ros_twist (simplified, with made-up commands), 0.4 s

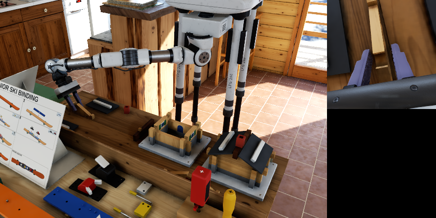R 693 -435 20, 4 53 -85, 100 -8 0, 32. Base. Camera 1568 524 750, -75 -41 -52, -48 88 0

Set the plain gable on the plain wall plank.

twist: {linear: {x: 0.000, y: 0.000, z: -0.001}, angular: {x: 0.00, y: 0.00, z: -0.01}}
gripper: {position: 0.000}
cmd_vel: {linear: {x: 0.000, y: 0.000}, angular: {z: 0.000}}
